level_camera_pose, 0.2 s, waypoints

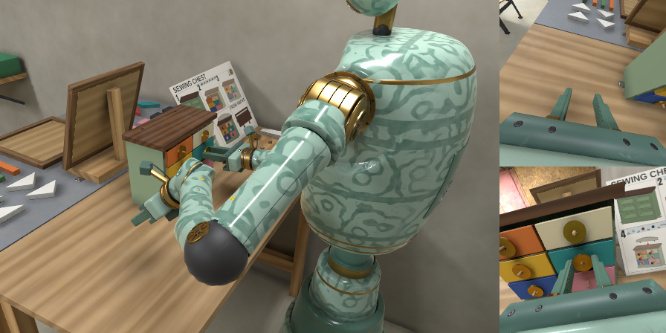R -94 588 1118, -90 12 42, 42 -1 91, 33. L -225 590 785, -64 70 31, 44 0 90, 41. Base. Camera 716, 2 49 87, 100 -5 0
R476647529410512542542499591033 L444648446436570531544500590041 B500500500

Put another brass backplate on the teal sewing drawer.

R475647530410512542542499591023
